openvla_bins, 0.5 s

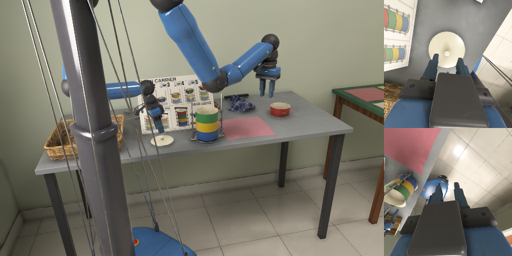R 335 -153 1377, 4 91 42, 81 21 -54, 30. L -163 2 1540, 22 85 48, 38 38 -85, 45. Base. Camera 715, -4 -91 -42

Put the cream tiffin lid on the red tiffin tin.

128 128 128 128 128 128 82 132 151 142 128 128 128 123 128 128 128
